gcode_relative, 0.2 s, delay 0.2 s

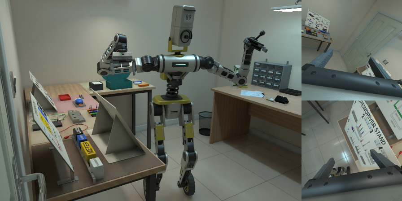R 312 -410 358, 47 3 -88, 7 -100 0, 110. L 340 406 514, 91 -41 -11, -34 -85 40, 110. Base. Camera 1605 -538 581, -94 21 -28, 21 98 2

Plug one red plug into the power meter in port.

T2 G91 G1 X0.4 Y-0.3 Z-0.2
M100 (base) 63.1 -3.5 -6.6
